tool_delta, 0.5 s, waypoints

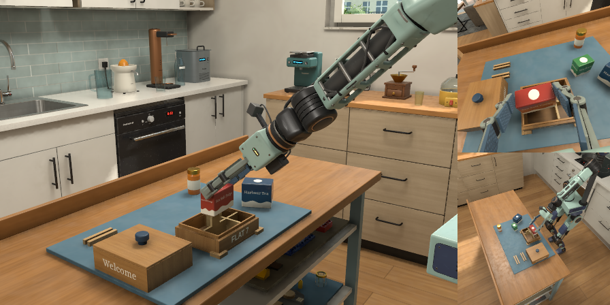R -18 346 974, -62 67 40, 54 0 84, 78. Base. Camera 497, 0 27 96, 100 1 0

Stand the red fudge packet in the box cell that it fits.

R485495493495500504497 B500500500
